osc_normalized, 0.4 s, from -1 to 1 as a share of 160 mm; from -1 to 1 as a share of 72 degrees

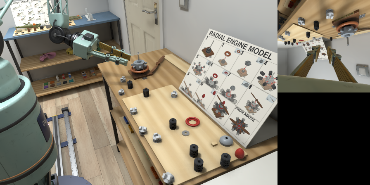R 544 182 944, 76 -55 -35, 63 76 18, 33. Camera 292 -753 1353, 26 80 -53, 93 -36 -9

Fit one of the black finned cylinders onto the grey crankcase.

[-0.171, -0.078, -0.403, -0.105, 0.055, 0.035, 0.62]
